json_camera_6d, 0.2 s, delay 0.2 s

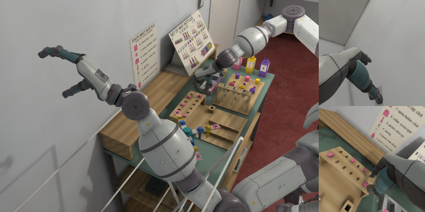R 246 -103 1645, 0 74 67, -93 -23 27, 15, tips 21 33 153, 23 83 155, 9 54 93. L -302 -95 825, -96 6 27, 20 80 56, 119, tips 21 14 152, 30 -130 154, 6 -130 154. Camera 1158, -4 -76 -65
{"right": {"position": [0.246, -0.103, 1.645], "rotation": [-0.356, 0.625, -0.694, -0.934, -0.235, 0.268], "gripper": 0.015, "thumb": [0.021, 0.033, 0.153], "index": [0.023, 0.083, 0.155], "middle": [0.009, 0.054, 0.093]}, "left": {"position": [-0.302, -0.095, 0.825], "rotation": [0.183, -0.592, 0.784, 0.204, 0.804, 0.559], "gripper": 0.119, "thumb": [0.021, 0.014, 0.152], "index": [0.030, -0.130, 0.154], "middle": [0.006, -0.130, 0.154]}}

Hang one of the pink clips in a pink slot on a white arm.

{"right": {"position": [0.249, -0.101, 1.658], "rotation": [-0.497, 0.581, -0.644, -0.867, -0.302, 0.397], "gripper": 0.015, "thumb": [0.021, 0.033, 0.153], "index": [0.023, 0.082, 0.155], "middle": [0.008, 0.054, 0.092]}, "left": {"position": [-0.302, -0.095, 0.824], "rotation": [0.183, -0.593, 0.784, 0.203, 0.803, 0.560], "gripper": 0.119, "thumb": [0.021, 0.013, 0.152], "index": [0.030, -0.130, 0.154], "middle": [0.006, -0.130, 0.154]}}
